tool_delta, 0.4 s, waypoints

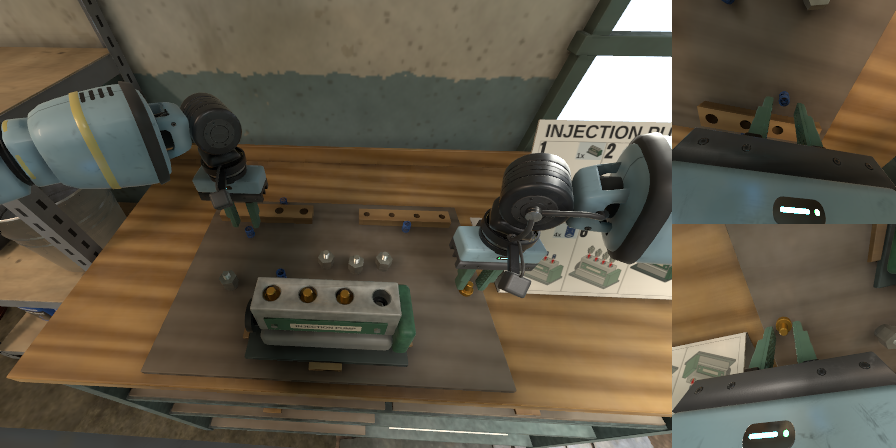R 236 427 247, 0 100 0, -100 0 4, 25. L -183 412 380, 1 100 0, -100 1 5, 31. Base. Head 3 48. Camera 472, 0 74 67, 100 0 0

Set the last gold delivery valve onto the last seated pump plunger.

R500500499499500501475 L499500499499500500500
